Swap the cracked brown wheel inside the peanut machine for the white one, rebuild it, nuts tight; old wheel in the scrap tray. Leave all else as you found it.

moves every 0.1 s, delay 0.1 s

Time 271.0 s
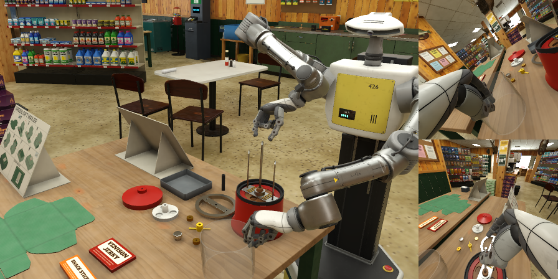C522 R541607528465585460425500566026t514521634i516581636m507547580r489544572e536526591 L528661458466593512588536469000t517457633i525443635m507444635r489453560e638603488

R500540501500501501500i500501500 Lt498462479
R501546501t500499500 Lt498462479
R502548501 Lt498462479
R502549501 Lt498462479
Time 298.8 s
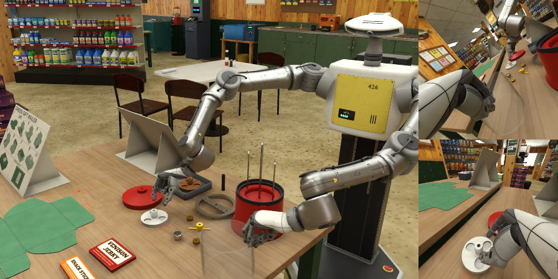C522 R449675540466585459423500564022t514525634i516578636m507547580r489544571e515579606 L527661459466593512588536469000t517457633i526442635m507444635r489453560e638603488

R492512497501500500500 Lt497462479
R491517495 Lt497462479
R493517494 Lt497462479
R495514494 Lt497462479
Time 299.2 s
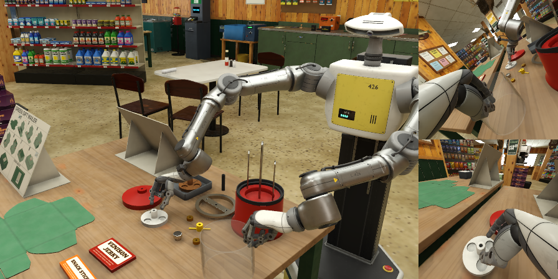C522 R445681538467585460423500563022t514525634i516578636m507547580r489544571e517587601 L527661458466593512588536469000t517457633i526442635m507444635r489453560e638603488

R497509496 Lt497462479
R500504497 Lt497462479
Lt497462479
Lt497462479
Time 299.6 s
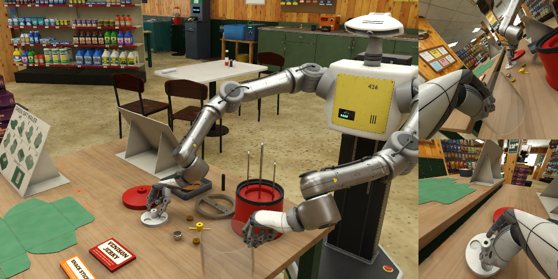C522 R444685536467585460423500564022t514525634i516578636m507547580r489544571e518590599 L527661458466593512588536469000t517457633i526442635m507444635r489453560e638603488

R502498501 Lt497462479
Ri500498500 Lt497462479
Rt501504501i500495500 Lt497462479
Ri500495500 Lt497462479
Rt501504500i500495500 Lt497462479
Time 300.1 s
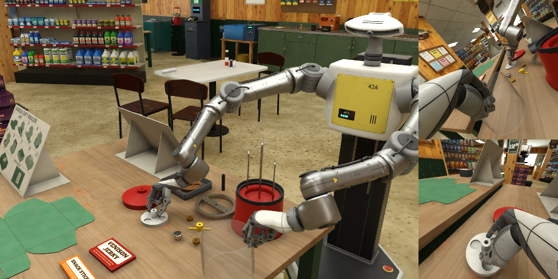C522 R444685536466585460423500564017t515527634i517574636m507547580r489544571e518590599 L527661458466593512588536469000t517457633i526442635m507444635r489453560e638603488

Rt501505500i500495500 Lt497462479
Rt501505500i500495500 Lt497462479
Ri500494500 Lt497462479
Rt500499500i500496500 Lt497462479
